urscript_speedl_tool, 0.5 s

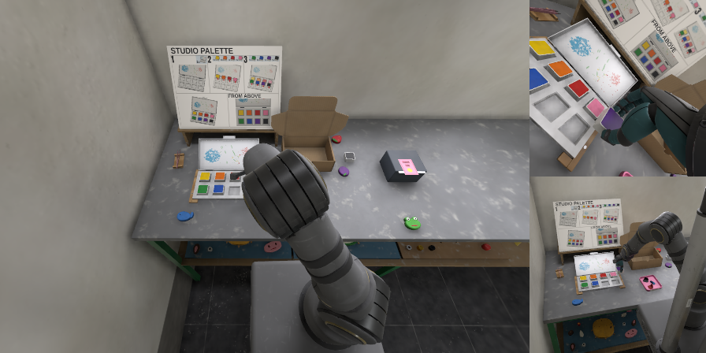R -30 635 472, 0 100 -1, -6 1 100, 33, tips 13 16 104, 18 62 105, 4 62 106. Base. Head -1 54. Camera 732, 0 81 59, 100 0 0

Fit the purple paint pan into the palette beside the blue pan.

speedl(in_tool([0.141, -0.019, 0.065, 0.00, -0.01, 0.10]), a=5)
rq_move(196)
set_thumb([0.000, 0.000, 0.000])
set_index([0.000, 0.000, 0.000])
set_middle([0.000, 0.000, 0.000])
set_base([0.000, 0.000, 0.000])
set_head([0.00, 0.00])
